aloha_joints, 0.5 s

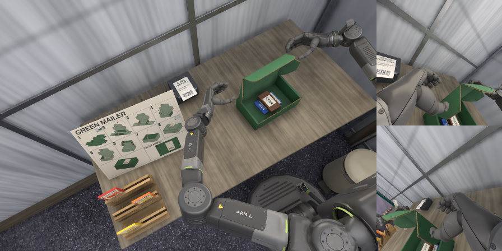R joints 49 29 -19 53 108 -69 2, 612 -196 183, -19 95 -26, 98 20 2, 52, tips 15 13 124, 21 80 126, 4 80 125, -12 81 122, -27 83 109. L joints 82 50 -105 78 18 27 142, 585 145 183, -5 -96 -26, -100 6 -3, 52, tips 15 -13 125, 21 -80 126, 4 -80 125, -13 -81 121, -27 -83 109. Torso joints 343. Base. Camera 178 430 1008, 39 -8 -92, -44 -89 -11
[1.425, 0.873, -1.825, 1.366, 0.322, 0.478, 2.475, 0.54, 0.015, -0.013, 0.125, 0.021, -0.080, 0.126, 0.004, -0.080, 0.125, -0.013, -0.081, 0.121, -0.027, -0.083, 0.109, 0.859, 0.500, -0.328, 0.918, 1.889, -1.210, 0.040, 0.54, 0.015, 0.013, 0.124, 0.021, 0.080, 0.126, 0.004, 0.080, 0.125, -0.012, 0.081, 0.122, -0.027, 0.083, 0.109, 0.343, 0.000, 0.000, 0.000]

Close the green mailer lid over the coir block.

[1.441, 0.789, -1.841, 1.368, 0.306, 0.476, 2.490, 0.54, 0.015, -0.013, 0.125, 0.021, -0.080, 0.126, 0.004, -0.080, 0.125, -0.013, -0.080, 0.121, -0.027, -0.083, 0.109, 0.833, 0.474, -0.391, 1.031, 1.897, -1.190, 0.087, 0.54, 0.015, 0.013, 0.124, 0.021, 0.079, 0.126, 0.004, 0.080, 0.125, -0.012, 0.081, 0.121, -0.028, 0.083, 0.109, 0.342, 0.000, 0.000, 0.000]
